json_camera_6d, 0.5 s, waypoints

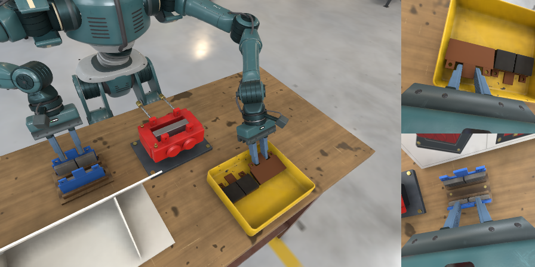R -348 51 647, 13 85 51, -83 38 -41, 35. L 182 73 742, 20 89 40, -83 37 -41, 28. Base. Camera 1480, 7 -67 -74
{"right": {"position": [-0.348, 0.051, 0.647], "rotation": [0.544, 0.364, -0.756, -0.828, 0.377, -0.414], "gripper": 0.035}, "left": {"position": [0.182, 0.073, 0.742], "rotation": [0.516, 0.255, -0.818, -0.832, 0.374, -0.409], "gripper": 0.028}, "base": [0.000, 0.000, 0.000]}

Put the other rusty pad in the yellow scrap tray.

{"right": {"position": [-0.348, 0.051, 0.647], "rotation": [0.544, 0.364, -0.756, -0.828, 0.377, -0.414], "gripper": 0.029}, "left": {"position": [0.182, 0.075, 0.744], "rotation": [0.518, 0.265, -0.814, -0.832, 0.375, -0.407], "gripper": 0.043}, "base": [0.000, 0.000, 0.000]}
